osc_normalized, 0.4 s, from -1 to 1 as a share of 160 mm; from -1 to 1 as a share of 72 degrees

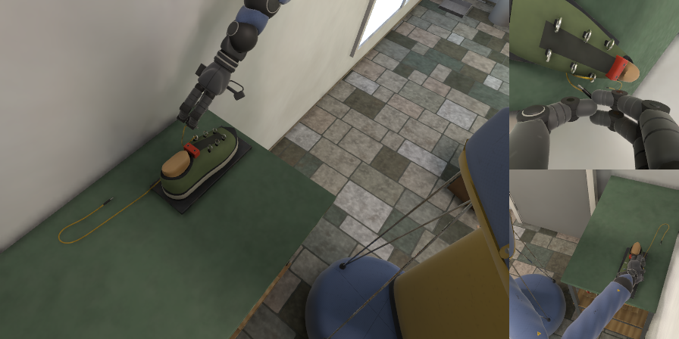R 750 -335 141, 51 51 -69, 8 77 63, 0, tips 0 -7 158, 15 6 161, -15 5 159. Base. Camera 585 218 792, -2 -54 -84, -100 -4 5

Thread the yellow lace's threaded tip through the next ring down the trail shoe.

[-0.043, 0.043, -0.030, 0.007, -0.005, -0.002, 1.00, 0.000, 0.000, 0.000, 0.000, 0.000, 0.000, 0.000, 0.000, 0.000, 0.000, 0.000, -0.001]
